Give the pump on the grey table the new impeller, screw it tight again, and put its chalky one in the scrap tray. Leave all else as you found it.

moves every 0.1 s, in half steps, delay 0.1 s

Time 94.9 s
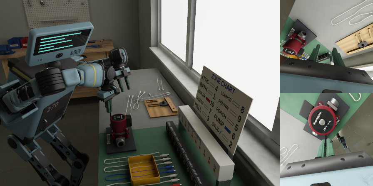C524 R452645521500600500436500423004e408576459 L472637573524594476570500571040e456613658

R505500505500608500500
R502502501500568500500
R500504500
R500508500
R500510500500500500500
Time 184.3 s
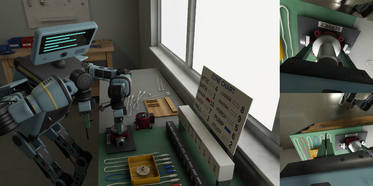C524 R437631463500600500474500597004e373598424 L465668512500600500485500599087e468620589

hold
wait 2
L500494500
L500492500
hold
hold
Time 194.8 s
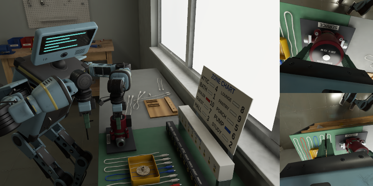C524 R437631463500600500474500597004e373598424 L465660513500600500492500600086e468610589

hold
L500498500500498500500
L500498500500496500500
L500498500500494500500
hold
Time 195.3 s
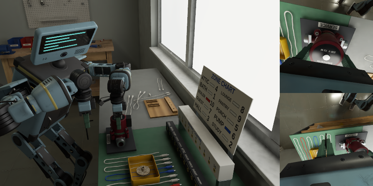C524 R437631463500600500474500597004e373598424 L465660513500600500491500600086e468610589

L500498500500496500500
L498498501500496500500
L499498502500498500500
L499498502500496500500
L500498500500496500500
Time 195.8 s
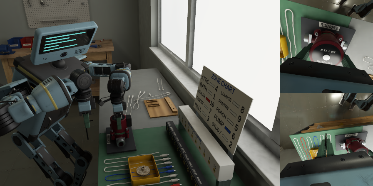C524 R437631463500600500474500597004e373598424 L465660513500600500486500599086e468610589

L500504500499496498500
L500498500
L500498500500494500500
L500498500500492500500
hold
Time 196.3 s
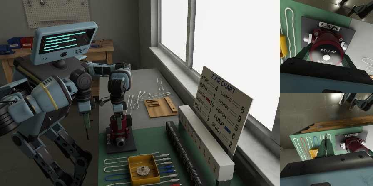C524 R437632463500600500474500597004e373598424 L465660512499600501484499599086e468610589

hold
L498498501500496500500
hold
L498498501500498500500
hold
hold
L498498501500500500500
hold
hold
L498498501500498500500
hold
hold
L500492500500500500500
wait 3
L500500500500500500524
hold
hold
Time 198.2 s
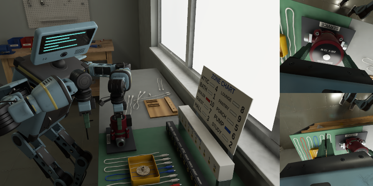C524 R437631463500600500474500597004e373598424 L465660512499600500484499599101e468610589

hold
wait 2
L498498501
L498474501499498498500
L499440504
L502422524497508497500
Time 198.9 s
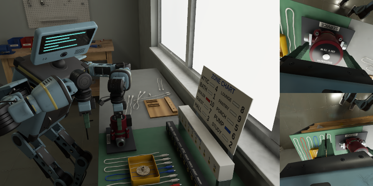C524 R437631463500600500474500597004e373598424 L465658512500600500483499599110e468609589

L507424550495522495500
L510446578491536490500e521472588
L514472598490546486500
L514488606492548484500
R501500502 L514492608493548483500
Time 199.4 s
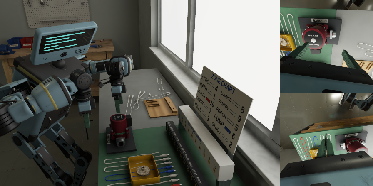C524 R437631463500600500474500597004e373598424 L467642528507600493508506599110e472602607

R505494528500492500500 L514492608495550481500
R511488565500482500500 L514492608495550481500e484510628
R517482595500476500500 L514492606497546480500e473506625
R521478610500472500500 L514490600497544480500e463508619
R523476616500468500500 L512492584499538482500
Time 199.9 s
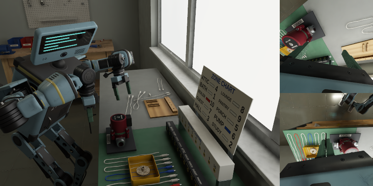C524 R439629475500600500463500593004e381595428 L471639558519596481553506585110e470605642

R523476616500468500500e577470562 L509496566500528485500
R521478617502468499500e572468570 L506498538500516492500
R521480619502468499500e570472577 L502498514
R523486616502468499500 L500500500502502499500
R523498610500468500500
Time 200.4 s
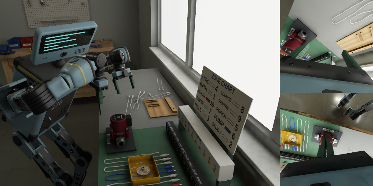C524 R445623508500600500437500578004e402587446 L473638573524594475571500570110e463607660

R522536575500478500500
R520578530e525536516
R516588498502498499500e510544491
R512570491e502536485 L499498498
R507540494
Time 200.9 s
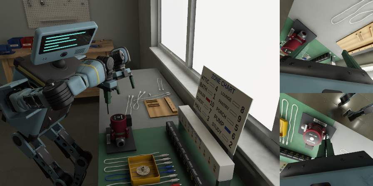C524 R451635523499600500425499566004e413592457 L473638572524594476571500570110e463607660

R501514498
R500502500
hold
hold
R507506496
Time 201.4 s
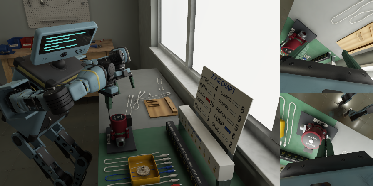C524 R452641523500600500425499566004e414595456 L473638572524594476571500570110e463607660

R517514493
R513518494
R506516498499500498500
R500514500
R500512500
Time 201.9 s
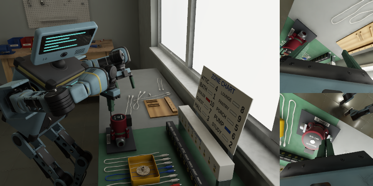C524 R454644522500600500425500566004e414597456 L473638572524594476571500570110e463607660

R500512500
R500510500
R500508500
hold
hold
R504504499
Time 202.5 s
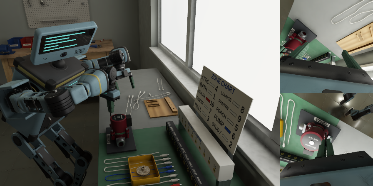C524 R454646522500600500425500566004e414598455 L473638572524594475571500570110e463607660

R504502501
R502502501500502500500
R501502504
R499502502
R496502501
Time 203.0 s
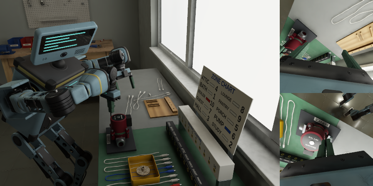C524 R454646522499600500426500567004e415598456 L473638572524594476571500570110e463607660

R498502499
R497502497
R499502496
R501502496
R503502495
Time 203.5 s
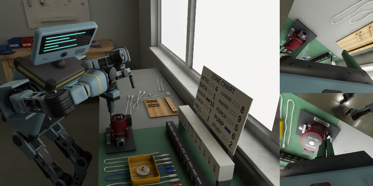C524 R454646522500600501425500567004e414598455 L473638572524594475571500570110e463607660

R505502497
R504502501
R502502501498500499500
R501502502
R499502502
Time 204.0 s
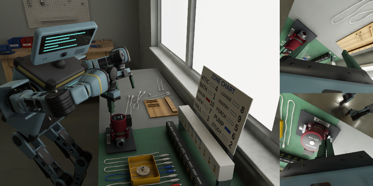C524 R454646522499600500425500567004e415598456 L473638572524594476571500570110e463607660

R498502501
R498502499
hold
R501502498
hold
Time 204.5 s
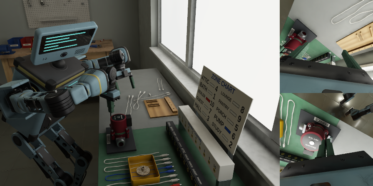C524 R454646522500600500425500567004e414598455 L473638572524594475571500570110e463607660

hold
hold
R500504500
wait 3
R504504501
R507502502
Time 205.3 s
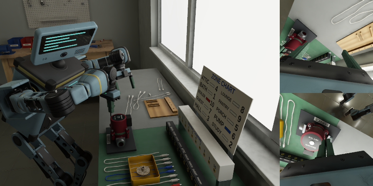C524 R454646522500600500425500567004e414598456 L473638572524594475571500570110e463607660

R503502503
R499502504
R497502503
R494502502
R496502499
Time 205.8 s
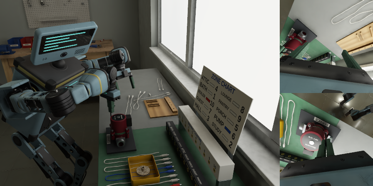C524 R454646522500600499426501567004e415598456 L473638572524594476571500570110e463607660

R495502497
R497502495
R498502492
R502502491
R505502495
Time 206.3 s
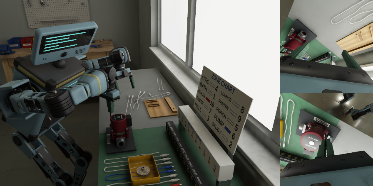C524 R454646522501600501425500567004e414598455 L473638572524594475571500570110e463607660

R505502497
R506502500
R507502502
R505502505
R501502504
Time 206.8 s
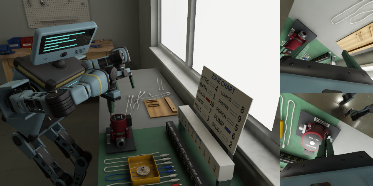C524 R454646522499600500425499567004e415599456 L473638572524594476571500570110e463607660

R497502503
R496502501
R498502499
R499502496
R501502496
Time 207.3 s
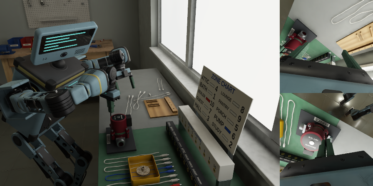C524 R454646522500600500425500567004e414598456 L473638572524594475571500570110e463607660

hold
R503502497
R502504499
hold
hold
